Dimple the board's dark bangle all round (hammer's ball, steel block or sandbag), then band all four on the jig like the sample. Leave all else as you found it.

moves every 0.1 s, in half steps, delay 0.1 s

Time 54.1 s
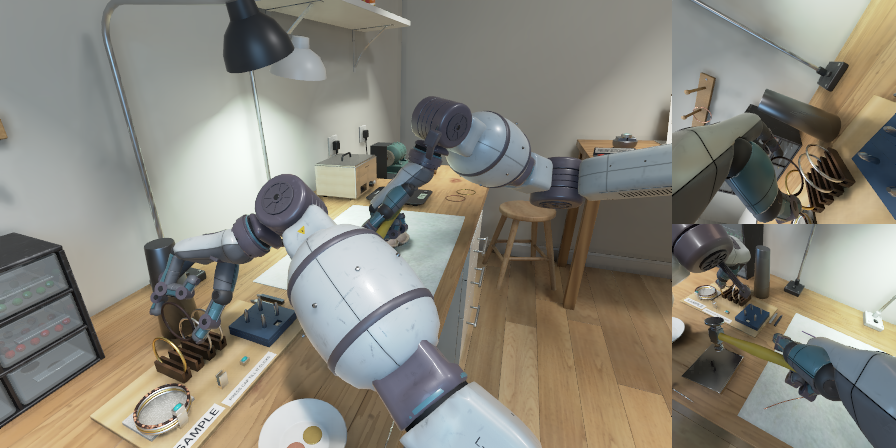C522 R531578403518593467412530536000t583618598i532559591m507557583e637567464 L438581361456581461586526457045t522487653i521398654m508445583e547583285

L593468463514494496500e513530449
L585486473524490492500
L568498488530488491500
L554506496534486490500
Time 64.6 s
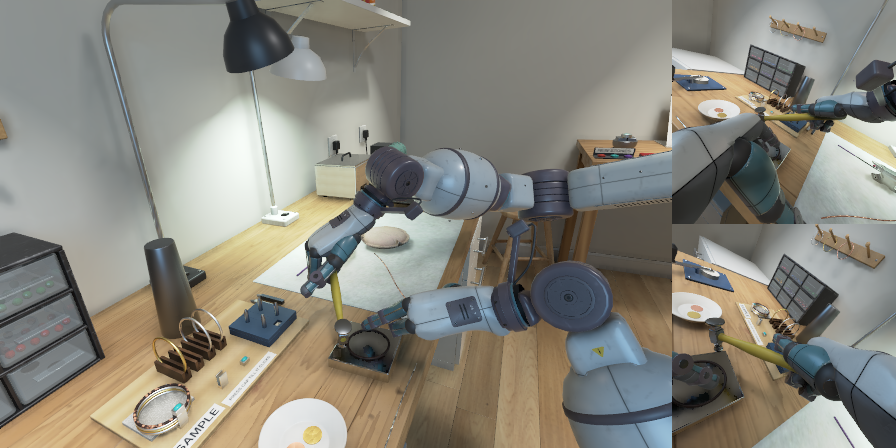C522 R495593392493600500403493476000t583618598i532558591m507556583e623571451 L527595374472562573594501535085t522513652i522370653m508445592e609639268

Rm500501498
Ri500500495m500501494
R500500500
hold
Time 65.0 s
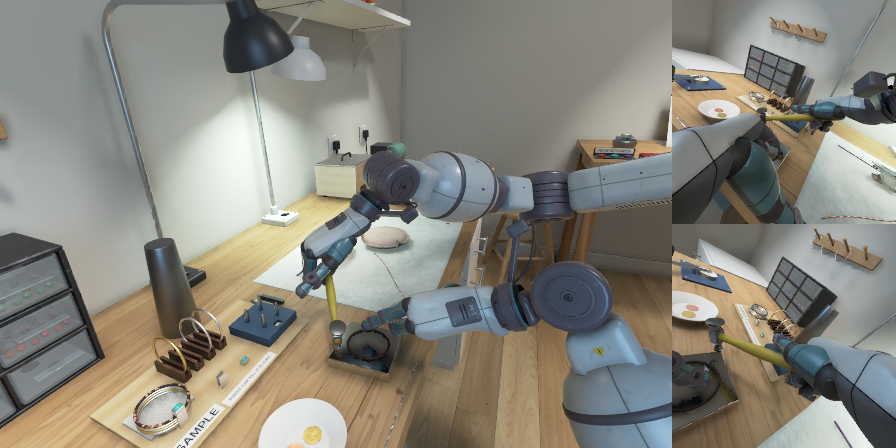C522 R493594393490599499404490476000t583618598i532558591m507556583e623572450 L527595374472562573594501535085t522513652i522370653m508445592e609639268

R500500500498500501500
R500502500
R501506502
R501510502
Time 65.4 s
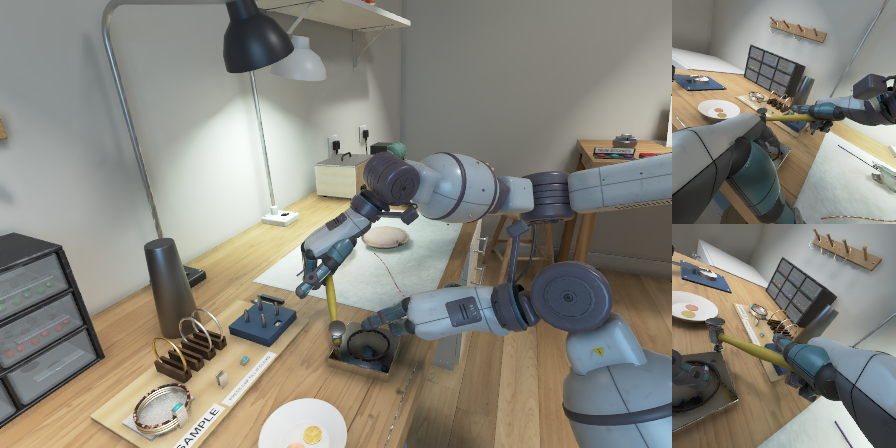C522 R493595393490599499404489476000t583618598i532558591m507556582e623572450 L527595374472562573594501535085t522513652i522370653m508445592e609639268

R500510500
R500508500
R500506500
R500508500
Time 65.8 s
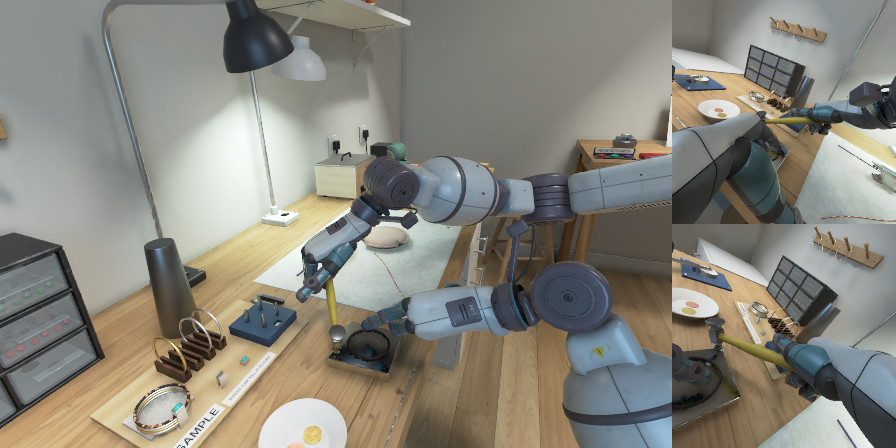C522 R493597393490599498404490476000t583618598i532558591m507556582e623573450 L527595374472562573594501535085t522513652i522370653m508445592e609639268

R500508500
R500508500
R500506500
R500508500501500502500
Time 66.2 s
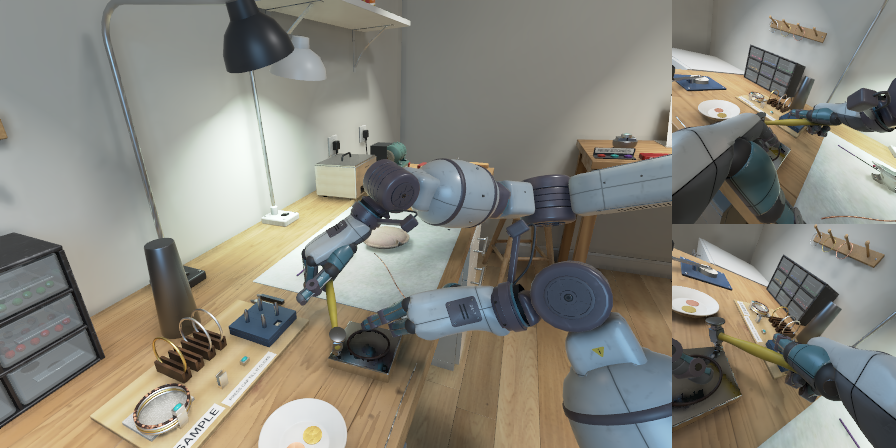C522 R493598393489599498404489476000t583618598i532558591m507556582e624574450 L527595374472562573594501535085t522513652i522370653m508445592e609639268

R500510500
R500512500i500500497m500501498
R500500500502500499500
hold
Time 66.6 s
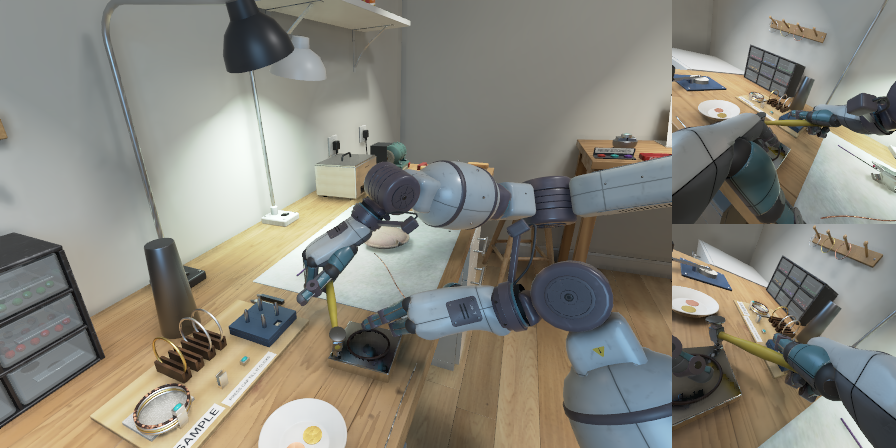C522 R493599393489599497404488476000t583619598i532558590m507556583e624575450 L528595374472562573594501535085t522513652i522370653m508445592e609639268

Ri501500495m500502494
hold
R500500500
Ri500500495
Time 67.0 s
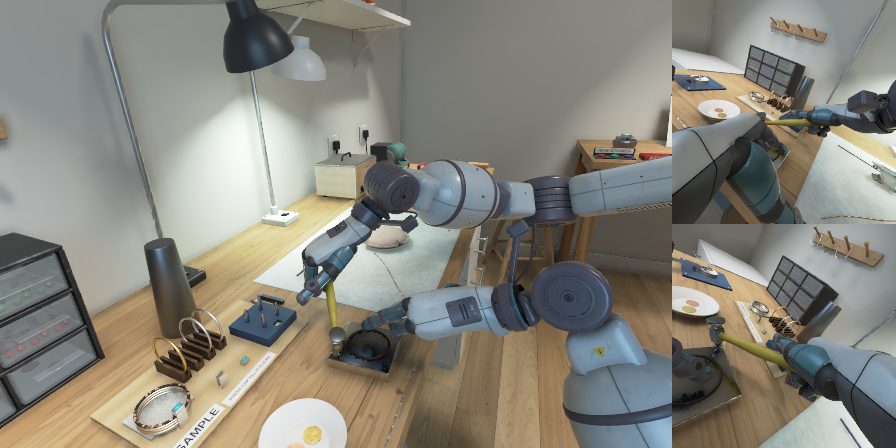C522 R493599393489599497404489476000t583619598i532558590m507556582e624575450 L527595374472562573594501535085t522513652i522370653m508445592e609639268

Ri500500496m500501497
hold
R502490499503500501500i500500494m500502494
R503472498504500500500
R514460496506500498500
R531460492503500498500
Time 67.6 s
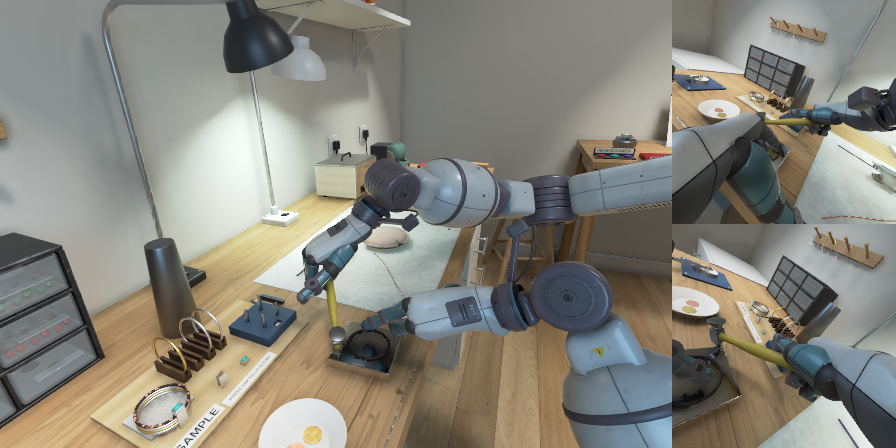C522 R493597393489599499404489476000t583619598i532557590m507555582e623574450 L527595374472562573594501535085t522513652i522370653m508445592e609639268

R546468490502502496500
R550472490501502494500i500500495m500502495
R544476491501500494500i500500497m500501498
R535482492
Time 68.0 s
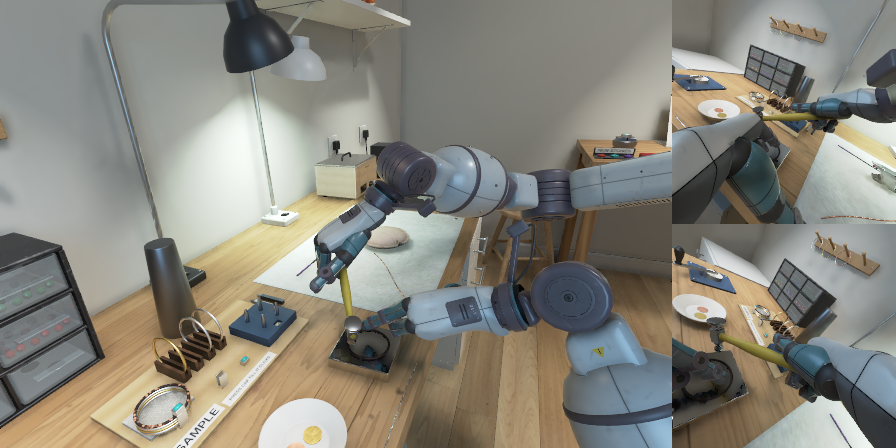C522 R501590392491600502403492476000t583619598i532557590m507555582e625571453 L527595374472562573594501535085t522513652i522370653m508445592e609639268

R523488495
Ri501500497m500501498
Ri501500495m500502494
R500500500499500498500
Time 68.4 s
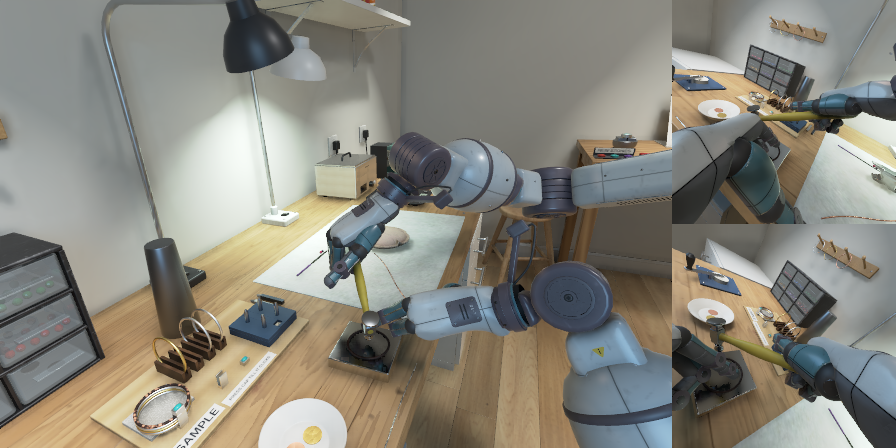C522 R506587390492600503403493476000t583618598i532557590m507555583e627571455 L527595374472562573594501535085t522513652i522370653m508445592e609639268

hold
hold
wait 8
L500502500
L501506497
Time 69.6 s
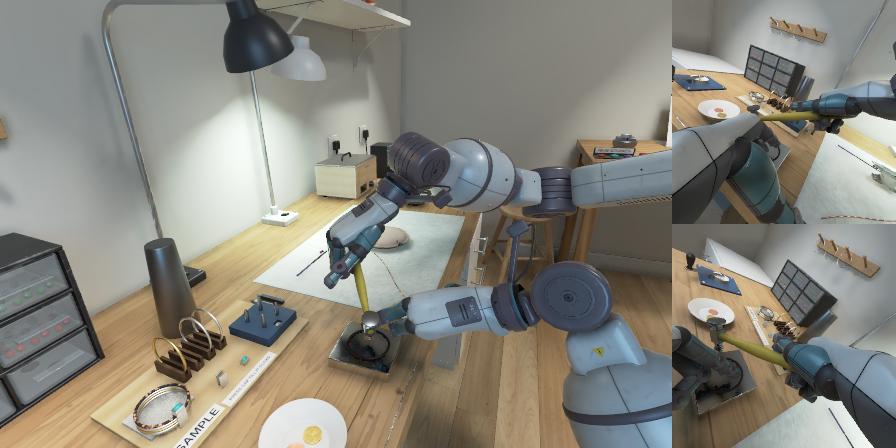C522 R506587391493600503403494476000t583618598i532557590m507555582e627570455 L527595374472562573594501535085t522513652i522370653m508445592e609639268

L501510494
L501512494
L501510494
L501510494
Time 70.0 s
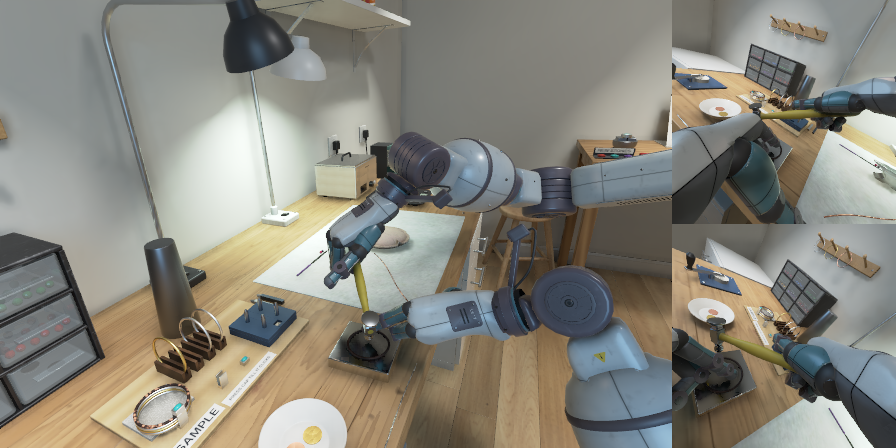C522 R506587390493600503403494476000t583618598i532557590m507555582e627570455 L528597373472562573594501535085t522513652i522370653m508445592e610639267

L500510496
L501510497
L499510498
L500508500
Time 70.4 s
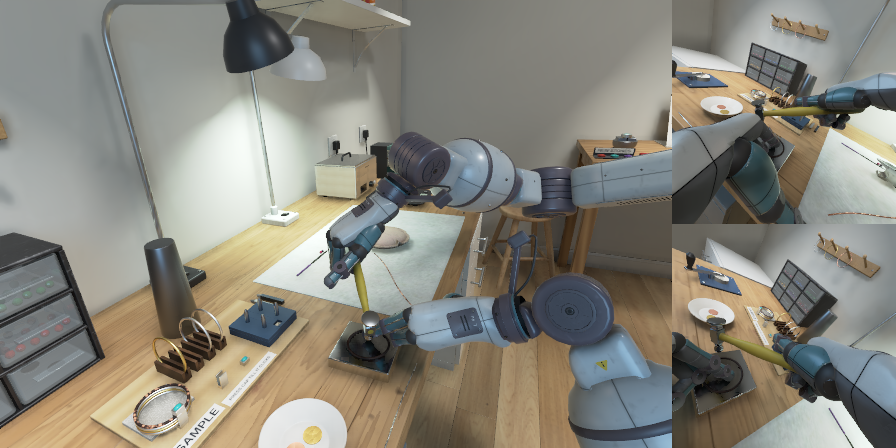C522 R506587390493600503403494476000t583618598i532557590m507555582e627570455 L528598372472562573594501535085t522513652i522370653m508445592e612640265

L500508500
L500510500
R500500500500500500500 L500500500i499501500
hold
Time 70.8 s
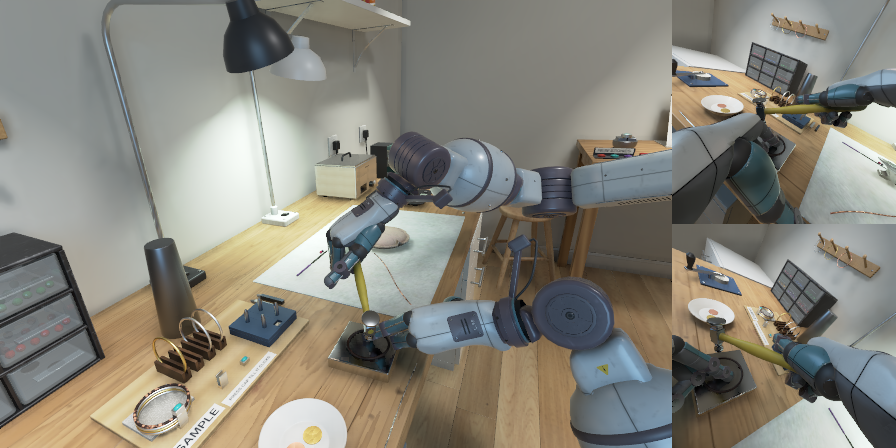C522 R506587390493600503403494476000t583618598i532557590m507555582e627570455 L528600372471562573594502535086t522513652i523370653m508445592e613640265

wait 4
Li499501500
hold
hold
hold
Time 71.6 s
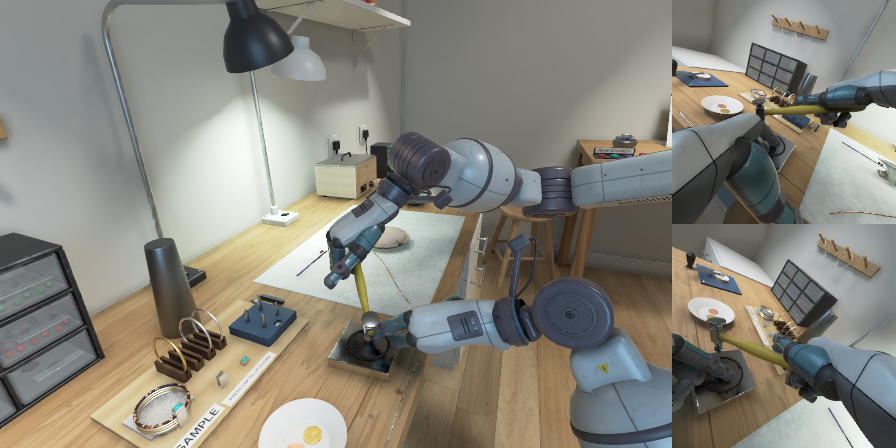C522 R506587391493600503403494476000t583618598i532557590m507555582e627570455 L528599372471562573594502535085t521513652i522370652m508445592e613640265

hold
Li499503500
Li499504501
Li499506501
Li499507502
Li499509502
Li499509502
Li499509502
Li499509502
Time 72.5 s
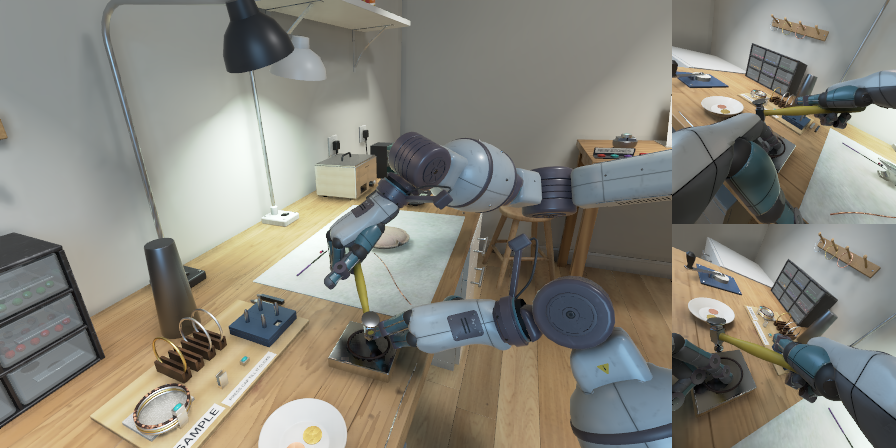C522 R506587390493600503403494476000t583618598i532557590m507555582e627570455 L528599372471562573594502535082t521513652i522376654m508445592e613640265

Li499509502
Li499508502
hold
Li498506501
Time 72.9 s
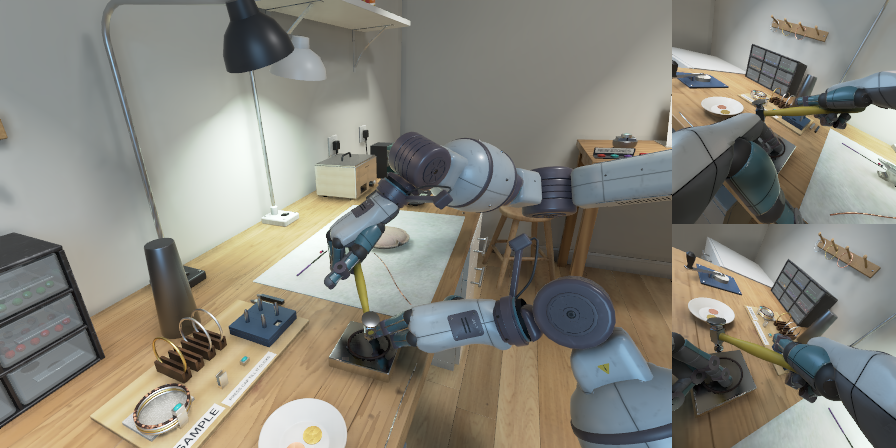C522 R506587390493600503403494476000t583618598i532557590m507555582e627570455 L528599372471562573594502535080t522514652i523381655m508445592e613640265

hold
Li498504500
Li498503500
Li498502500
hold
R499490503494500502500 L499504503
R499428513457498506500 L501500509i498501500
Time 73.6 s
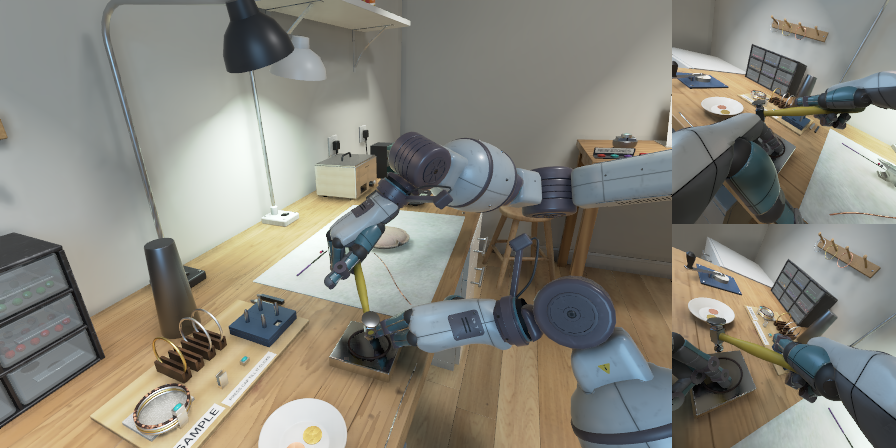C522 R506587391493600503403494476000t583618598i532557590m507555582e627570455 L528599372471562573594502535079t522514651i522383656m508445592e613640265

R497358525418496512500i500500497m500501498 L502496515501500494500
R498368530425496512500 L503498517
R500446519465498505500 L504502514i499500500
R497578492519498504500e513520499 L502506506i500499500
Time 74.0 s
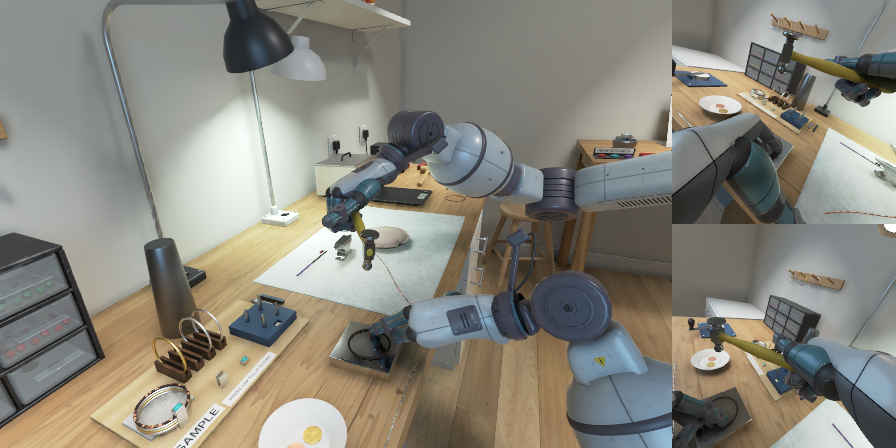C522 R505569392488595470404481478000t583618598i532557590m507555582e632573457 L528598374472562573594501535079t522514651i521383656m508445592e612640268

R494680480562500508500e516536492
R497726476576500509500i500501493m500502494e514552482 L498506501i500499499
R499648487552500507500m500502493e507538484 Li500498499
R498544494519500504500e501512494
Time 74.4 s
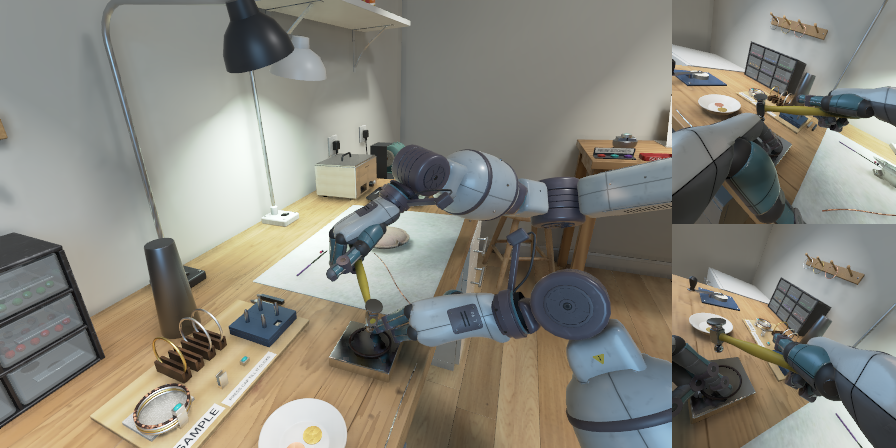C522 R505594391483598494405482473000t583618598i532557590m507555583e634579455 L528598375472562573593501536080t522514651i522382656m508445592e613640268

R503456501499510503500i501500494e492486503
R501416497495516503500e485474502
R500420496495514503500 Li499500500
Rt501498501i500501494m501503494
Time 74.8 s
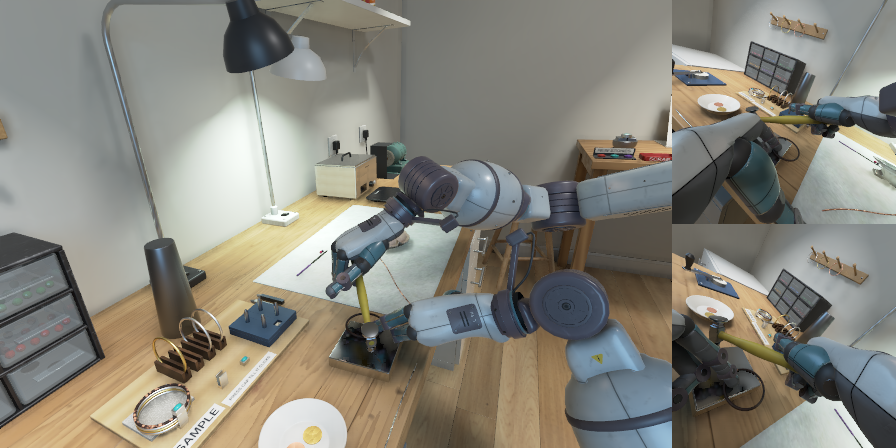C522 R505595391481598499405482476000t582620597i532555588m507554581e633579455 L528599375472562573594501535081t522514651i522380655m508445592e612640268

Li499501500
R499500503i500501494
Rm500503493 Li499502500
hold
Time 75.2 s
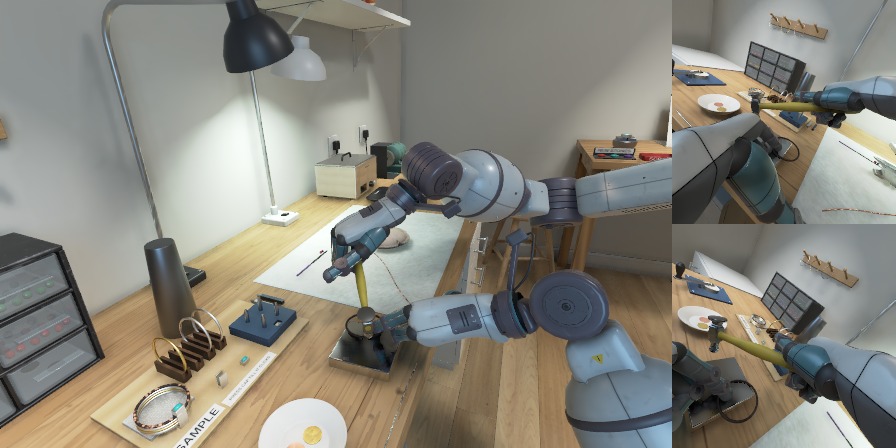C522 R505587390480598499404480480000t581620597i532555587m507553581e632578455 L528599375472562573594501535081t522514651i523380655m508445592e613640268

Ri501501494 Li498503501
Li498504501
R498498501 L500502500
R490498504500500504500i500501494 L500498493
